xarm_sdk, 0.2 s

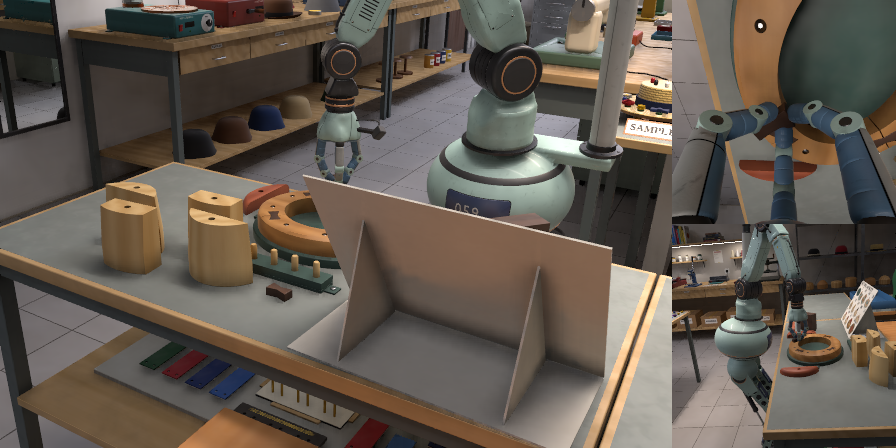R 248 -249 96, -1 0 -100, 89 -46 0, 11, tips 0 -15 146, 11 6 145, -11 6 146. Base. Camera 1464 436 591, -80 -45 -39, -50 87 2
arm.set_servo_cartesian([247.6, -249.2, 96.1, -179.8, 0.3, 62.5])
arm.set_gripper_position(65)
arm.move_thumb(0.0, -15.0, 145.8)
arm.move_index(10.6, 6.2, 145.0)
arm.move_middle(-11.4, 6.4, 145.7)
base.move(0.0, 0.0, 0.0)

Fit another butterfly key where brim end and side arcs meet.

arm.set_servo_cartesian([252.0, -196.3, 93.1, -179.8, 0.3, 65.5])
arm.set_gripper_position(2)
arm.move_thumb(0.0, 0.4, 137.5)
arm.move_index(-4.5, -3.5, 135.0)
arm.move_middle(4.9, -6.2, 134.6)
base.move(0.0, -0.1, 0.0)
